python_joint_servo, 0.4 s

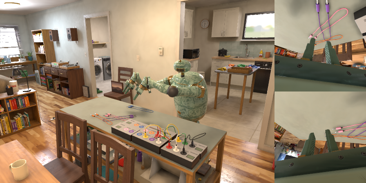R joints 87 31 -41 94 89 -136 61, 680 -259 194, 57 -15 -81, -28 89 -36, 27. L joints 115 16 -84 85 100 -90 72, 652 -5 196, 52 -23 -82, 43 90 1, 27. Torso joints 187. Base. Camera 1170 1600 758, -31 -91 -28, -94 33 -3
right.servo_j([1.511, 0.542, -0.723, 1.632, 1.555, -2.366, 1.056])
right.gripper.move(0.027)
left.servo_j([2.012, 0.282, -1.464, 1.487, 1.744, -1.563, 1.262])
left.gripper.move(0.027)
torso.move(0.187)
base.move(0.000, 0.000, 0.000)

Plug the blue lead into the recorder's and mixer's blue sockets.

right.servo_j([1.491, 0.572, -0.792, 1.730, 1.587, -2.441, 0.900])
base.move(0.000, 0.000, -0.001)
